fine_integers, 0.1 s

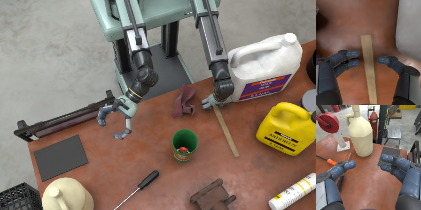R 644 -437 241, 38 -79 -47, -91 -42 -3, 52, tips 0 -35 132, 12 33 133, -12 34 133. L 609 53 7, -14 7 -99, 23 97 4, 37, tips 0 28 130, 12 -26 130, -12 -26 130. Camera 1124 -434 1362, -41 16 -90, 38 93 0
64359,-43653,24078,19404,-12651,11899,5195,0,-3527,13191,1152,3347,13254,-1151,3409,13325,60878,5264,671,-3429,-29685,-840,3691,0,2778,12961,1152,-2623,13048,-1151,-2623,13048

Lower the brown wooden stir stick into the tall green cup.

64346,-43649,24083,19420,-12644,11905,5200,0,-3506,13190,1152,3409,13251,-1151,3438,13357,60832,5242,124,-3424,-29680,-850,3694,0,2756,12957,1152,-2606,13049,-1152,-2606,13050
